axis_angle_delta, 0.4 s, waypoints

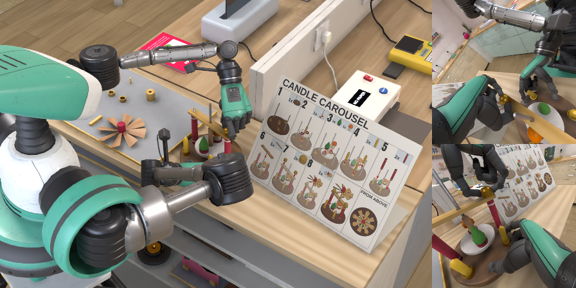R 488 58 30, 59 47 -65, 64 -77 2, 51, tips 23 2 125, 19 92 126, 6 44 72, -10 40 65, -21 39 59. L 551 32 139, 0 -1 -100, 47 88 -1, 9, tips 24 -31 107, 17 -65 108, 7 -45 62, -10 -43 56, -22 -41 51. Base. Camera -289 -935 1277, 47 57 -68, 77 -64 -1

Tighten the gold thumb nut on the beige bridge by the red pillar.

right position: 0.1 -0.1 -1.1; rotation: 0.10 0.94 0.31 1.7; gripper: 5.0; thumb: -0.7 0.1 0.0; index: -0.4 -0.1 0.0; middle: 0.0 0.0 -0.1; ring: 0.0 0.0 0.0; little: 0.0 0.0 0.0
left position: 0.1 0.1 -0.1; rotation: 0.32 0.08 -0.94 0.8; gripper: 1.2; thumb: 0.0 0.2 0.0; index: 0.0 -0.2 0.0; middle: 0.0 0.0 0.0; ring: 0.0 0.0 0.0; little: 0.1 0.1 0.1
base: 0.0 0.0 0.0
